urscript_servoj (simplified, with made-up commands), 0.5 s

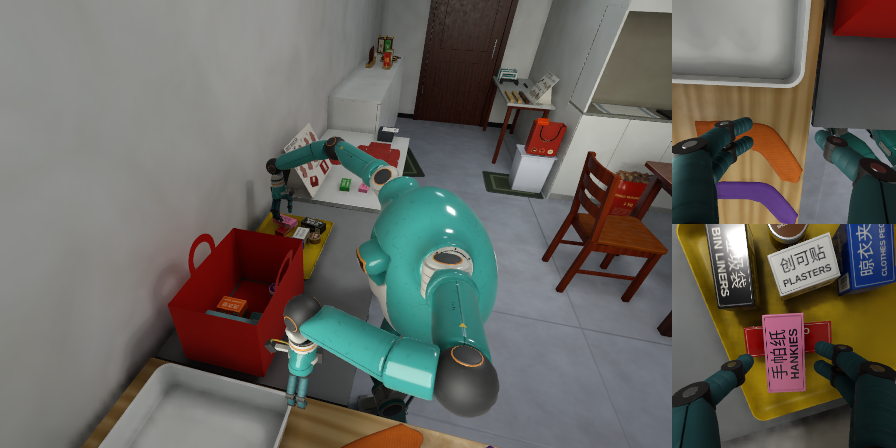R joints 71 88 -88 59 119 -73 -71, 400 -622 83, -13 11 -99, 63 78 0, 66, tips 0 -42 146, 12 41 147, -12 41 147. L joints 105 95 -89 124 -78 78 -65, 385 322 231, 0 0 -100, -40 -92 0, 68, tips 0 43 146, 12 -42 147, -12 -42 147. Torso joints 457. Base. Camera 410 779 986, -15 -81 -57, -99 16 3
right: servoj([1.2363, 1.5426, -1.5323, 1.0244, 2.0746, -1.2736, -1.2436])
right: rq_move(121)
right: set_thumb([0.000, -0.042, 0.146])
right: set_index([0.012, 0.041, 0.147])
right: set_middle([-0.012, 0.041, 0.147])
left: servoj([1.8282, 1.6659, -1.5568, 2.1596, -1.3650, 1.3645, -1.1295])
left: rq_move(118)
left: set_thumb([0.000, 0.043, 0.146])
left: set_index([0.012, -0.042, 0.147])
left: set_middle([-0.012, -0.042, 0.147])
set_torso([0.457])
set_base([0.000, 0.000, 0.0000])

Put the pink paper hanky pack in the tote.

right: servoj([1.1719, 1.4784, -1.5226, 0.9627, 2.0896, -1.2235, -1.2710])
right: rq_move(120)
right: set_thumb([0.000, -0.043, 0.146])
right: set_index([0.012, 0.042, 0.147])
right: set_middle([-0.012, 0.042, 0.147])
left: rq_move(117)
left: set_thumb([0.000, 0.043, 0.145])
